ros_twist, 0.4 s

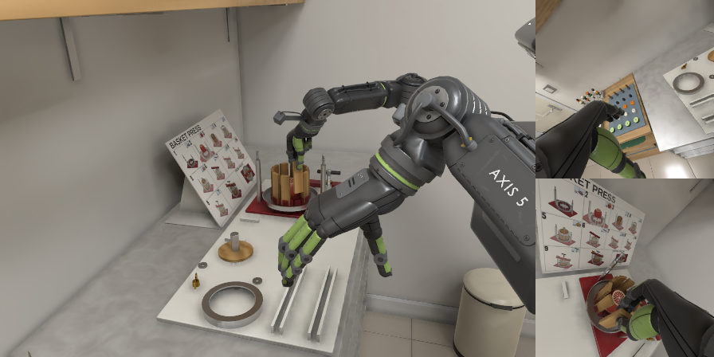R 478 -448 189, -1 0 -100, 45 -89 -1, 5, tips 15 37 124, 24 57 125, 6 57 125, -10 42 56, -22 42 51. L 405 247 318, 0 -1 -100, -100 -1 0, 96, tips 15 12 123, 21 -106 124, 4 -106 125, -13 -107 122, -28 -104 102. Base. Camera 436 693 626, 10 -92 -39, -99 -10 -4

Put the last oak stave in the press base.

right_twist: {linear: {x: 0.008, y: -0.065, z: -0.052}, angular: {x: 0.00, y: -0.01, z: -0.12}}
right_gripper: {position: 0.000}
right_thumb: {thumb_x: 0.000, thumb_y: 0.000, thumb_z: 0.000}
right_index: {index_x: 0.000, index_y: 0.000, index_z: 0.000}
right_middle: {middle_x: 0.000, middle_y: 0.000, middle_z: 0.000}
right_ring: {ring_x: 0.000, ring_y: 0.000, ring_z: 0.000}
right_little: {little_x: 0.000, little_y: 0.000, little_z: 0.000}
left_twist: {linear: {x: 0.000, y: 0.000, z: 0.000}, angular: {x: 0.00, y: 0.00, z: 0.00}}
left_gripper: {position: 0.096}
left_thumb: {thumb_x: 0.000, thumb_y: 0.000, thumb_z: 0.000}
left_index: {index_x: 0.000, index_y: 0.000, index_z: 0.000}
left_middle: {middle_x: 0.000, middle_y: 0.000, middle_z: 0.000}
left_ring: {ring_x: 0.000, ring_y: 0.000, ring_z: 0.000}
left_little: {little_x: 0.000, little_y: 0.000, little_z: 0.000}
cmd_vel: {linear: {x: 0.000, y: 0.000}, angular: {z: 0.000}}
